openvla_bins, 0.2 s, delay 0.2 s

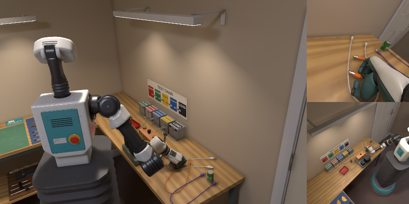R 155 390 1538, 17 74 65, 93 10 -36, 13, tips 17 27 106, 17 67 108, 7 43 74, -10 40 66, -21 39 60. Base. Camera 997, -6 -91 -41

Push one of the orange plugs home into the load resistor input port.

128 128 128 128 128 128 18 128 131 128 128 124 128 128 128 128 128 128 128 128 128 128 128 128 128
